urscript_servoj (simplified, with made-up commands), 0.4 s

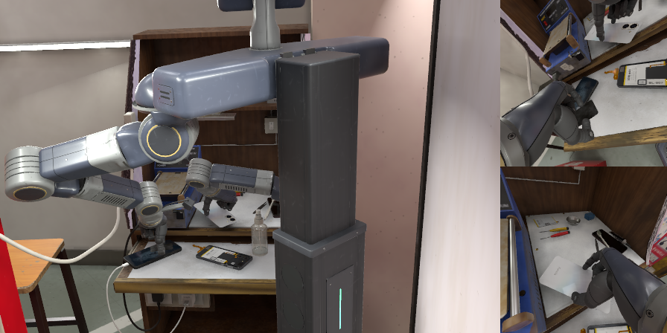R joints 4 17 -49 88 -32 -108 134, 458 -133 845, 43 0 -90, -1 -100 0, 35, tips 15 12 124, 15 81 125, 6 45 63, -10 42 57, -22 42 51. L joints 48 73 -134 110 9 -41 80, 391 103 823, 1 -1 -100, -87 50 -1, 16, tips 17 -23 107, 18 -65 108, 7 -44 66, -10 -41 59, -22 -41 53. Torso joints 629. Camera -769 680 1524, 74 -58 -35, -63 -78 -5
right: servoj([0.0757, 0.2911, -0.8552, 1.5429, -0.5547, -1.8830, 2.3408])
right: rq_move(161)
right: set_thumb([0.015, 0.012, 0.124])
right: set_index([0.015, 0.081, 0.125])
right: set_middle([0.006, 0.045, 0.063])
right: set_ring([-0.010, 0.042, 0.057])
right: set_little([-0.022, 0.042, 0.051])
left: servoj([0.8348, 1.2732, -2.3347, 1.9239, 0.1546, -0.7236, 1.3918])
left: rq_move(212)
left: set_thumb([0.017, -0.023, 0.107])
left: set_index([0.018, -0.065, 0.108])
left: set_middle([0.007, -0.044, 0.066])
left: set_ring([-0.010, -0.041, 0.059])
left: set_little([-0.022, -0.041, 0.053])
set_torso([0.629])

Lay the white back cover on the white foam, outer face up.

right: servoj([0.0759, 0.4527, -0.7245, 1.2926, -0.4592, -1.8308, 2.4340])
right: rq_move(200)
right: set_thumb([0.015, 0.018, 0.124])
right: set_index([0.015, 0.075, 0.125])
right: set_ring([-0.011, 0.042, 0.057])
right: set_little([-0.021, 0.042, 0.052])
left: servoj([0.8358, 1.2729, -2.3351, 1.9253, 0.1536, -0.7245, 1.3919])
left: rq_move(219)
left: set_thumb([0.018, -0.024, 0.106])
left: set_index([0.018, -0.062, 0.107])
left: set_little([-0.021, -0.040, 0.054])
